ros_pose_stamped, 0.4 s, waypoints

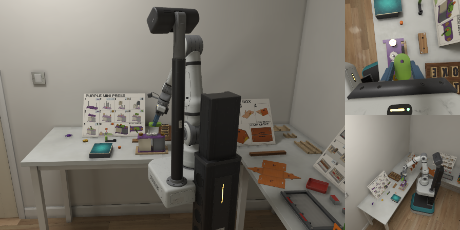R 437 81 167, 13 35 -93, 94 -33 1, 43. Base. Camera -1053 567 711, 88 -36 -30, -37 -93 1
pose: {position: {x: 0.4369, y: 0.0812, z: 0.1671}, orientation: {x: -0.800, y: -0.568, z: -0.158, w: 0.109}}
gripper: {position: 0.0431}
base: {forward: 0.0000, left: 0.0000, turn_left: 0.000}

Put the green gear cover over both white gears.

pose: {position: {x: 0.4246, y: 0.0967, z: 0.1640}, orientation: {x: -0.798, y: -0.571, z: -0.157, w: 0.110}}
gripper: {position: 0.0337}
